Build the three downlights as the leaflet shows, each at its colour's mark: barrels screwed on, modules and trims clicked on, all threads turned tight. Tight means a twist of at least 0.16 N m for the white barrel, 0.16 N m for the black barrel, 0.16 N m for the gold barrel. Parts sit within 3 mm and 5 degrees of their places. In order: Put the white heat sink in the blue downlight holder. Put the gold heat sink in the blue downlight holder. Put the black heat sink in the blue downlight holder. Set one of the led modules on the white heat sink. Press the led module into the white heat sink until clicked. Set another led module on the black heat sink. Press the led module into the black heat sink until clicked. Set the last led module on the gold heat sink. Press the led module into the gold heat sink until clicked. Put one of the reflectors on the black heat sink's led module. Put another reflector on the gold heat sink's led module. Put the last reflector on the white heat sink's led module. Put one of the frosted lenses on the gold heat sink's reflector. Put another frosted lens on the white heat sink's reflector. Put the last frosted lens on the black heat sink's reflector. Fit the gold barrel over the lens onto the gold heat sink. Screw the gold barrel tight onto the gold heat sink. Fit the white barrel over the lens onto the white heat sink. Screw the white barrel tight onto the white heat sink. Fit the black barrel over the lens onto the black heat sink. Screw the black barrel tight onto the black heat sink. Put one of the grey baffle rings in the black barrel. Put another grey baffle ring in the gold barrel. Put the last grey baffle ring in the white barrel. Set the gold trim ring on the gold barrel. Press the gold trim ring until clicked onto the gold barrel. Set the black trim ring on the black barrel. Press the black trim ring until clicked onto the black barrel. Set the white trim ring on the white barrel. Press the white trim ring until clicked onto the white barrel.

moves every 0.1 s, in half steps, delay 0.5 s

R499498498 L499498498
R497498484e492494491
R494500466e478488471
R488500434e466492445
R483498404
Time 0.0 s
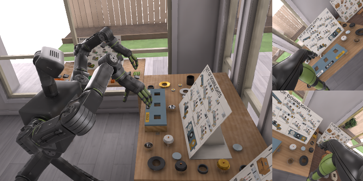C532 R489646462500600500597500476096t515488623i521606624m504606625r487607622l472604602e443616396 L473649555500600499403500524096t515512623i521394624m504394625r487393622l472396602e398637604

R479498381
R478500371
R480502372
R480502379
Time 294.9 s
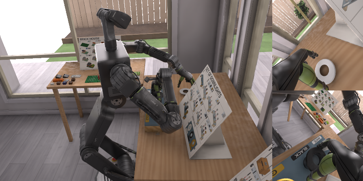C532 R515700553498600497472503596096t516491624i524601626m506604626r490540566l478540559e527685467 L573723607500600500407500537096t515510624i524397625m507395625r490460566l479461559e492658663

Rt500512500i500492499m500489500
R497496497t500508499i500492499m500488500
Rt500499500i500501500m500499500
R499498498t500505500i500497500m500496499r500500499l500500499
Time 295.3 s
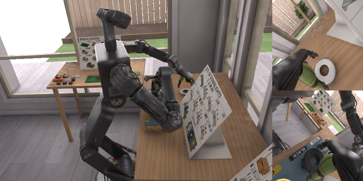C532 R516696554500600499472501596096t516491624i524601626m506603626r490540566l479539560e528684468 L573723607500600500407500537096t515510624i524397625m507395625r490460566l479461559e492658663

R499502498t500501500i500500499m500499500r500500501l500501500
Rt500507500i500496500m500495500r500500499l500500499
R499502498t500510499i500495500m500495499r500500497l500500498
Rt500500499i500498500m500499500r499500500l500500501
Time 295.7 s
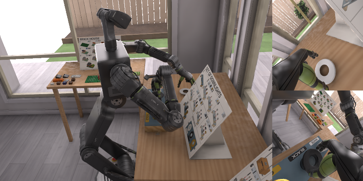C532 R516695554500600499472501596067t515506624i524589625m506588626r490540566l479539560e529684468 L573723607500600500407500537096t515510624i524397625m507395625r490460566l479461559e492658663

R499504498t500504500i500495500m500497500r499500500l501500500
R499506498t500496500i500499500m500500501r500500502l500500501
R497510500
R497516497t500497500m500501500
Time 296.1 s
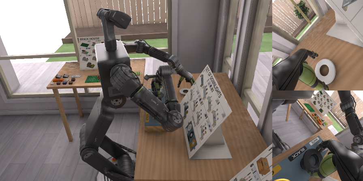C532 R516696554500600499472501596062t515509625i524588625m506585625r490540565l479539559e528684468 L573723607500600500407500537096t515510624i524397625m507395625r490460566l479461559e492658663

R497522497t500497500 L500498497
R499530496 L500498497
R499532496m500502501
Rt500497501m500503501
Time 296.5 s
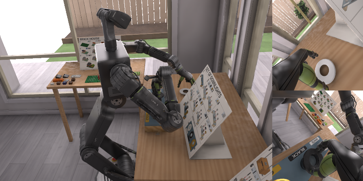C532 R516697554500600500472500596056t515512624i524583625m506583625r490540565l479539559e528685467 L573723607500600500407500537096t515510624i524397625m507395625r490460566l479461559e492658663

Ri500502500
Rm501504501
Ri500503501
Rt500497501m501505502 L497500497
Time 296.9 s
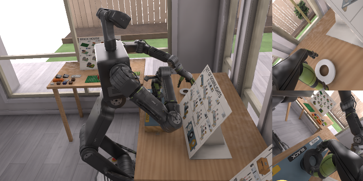C532 R516697555501600500472500596056t515511624i524582625m506582625r490540566l478539559e527685467 L572723606500600500407500537096t515510624i524397625m507395625r490460566l479461559e492658662

L493506492
Rt500496501i500504501m500505502 L492516491
L496528493
Rm500506502 L500534497t500492501i500505500m500505500
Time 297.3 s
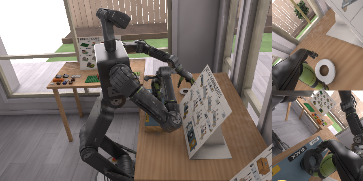C532 R516697555501600500472500596056t515511624i524582625m506582624r490540566l478539559e528685468 L572723606500600500407500537096t515510624i524397625m507395625r490460566l479461559e492658662

Ri501505500m500506501 L500528500
Rt500495500 L500516500i500505500m500505500
Rt500494500m500507501 L499508498t500496500i500505500m500505500
Lt500501500i500506500m500505500
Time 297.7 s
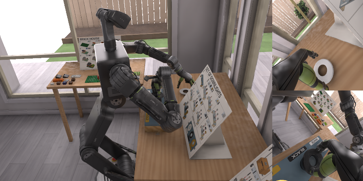C532 R516697555501600500472500596056t515511625i524582626m506582625r490540566l478539559e528685467 L571726605500600500407500537096t515510624i524397625m507395625r490460566l479461559e492660662

Ri500505500 Lt500499500i500501500m500501500
Ri500506500 Lt500492501i500501500m500502500r500500499
Rt500493501m500508502 Lt500485502i499502501m500503501r500500497l500500497
Lt501484501i499505501m500505500
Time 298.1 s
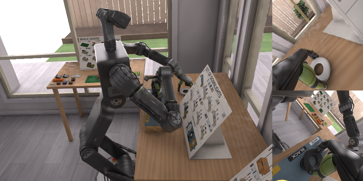C532 R516697555501600500472500596056t515511625i524583626m506583625r490540566l478539559e528685467 L571731605500600500407500537086t515503624i524402625m507401625r490460566l479461559e492662661

Ri501506500 Lt501487501i499507501m500506500r500500497l501500497
Rt500492500i501506500 Lt501487501i500508501m500508500r500500497l501499498
Rt500494500i500502500m500506501 Ll501499498
Rt500503499i499497500m500500501r500500499 Lt500487501r500500497l500500498
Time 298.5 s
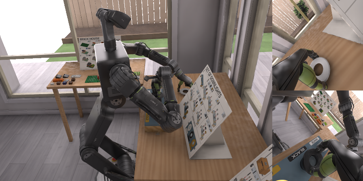C532 R516697555501600500472500596056t515511624i524583625m506583625r490540566l478539559e528685467 L571731605500600500407500537085t515502624i524404625m507402625r490460565l479461559e492662661

Rt501509499i499493500m500497500r500500497l501500498 Ll500500498
Rt501513499i499492500m500496500 Lr500499497l500500498
Rt501512500r500500497l501501497 L503500497
Rt500508500i500497500r500500497 Lt499487501r500499498l500499498
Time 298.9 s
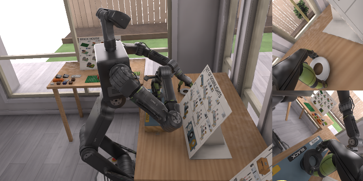C532 R516697555501600500472501596060t515510625i524589626m506582625r490540566l478539559e528685468 L571731605500600500407500537083t516500625i524404625m507402625r490460561l479460555e492662661

Rt500506500m500496501l500500498
Rt500505500i500498500m500497501r500500497l500500498 Lr499499499
Rt500504500i500499500r500501498l500501498
Rt500504501m500498501r500501500l500501499 L502498499
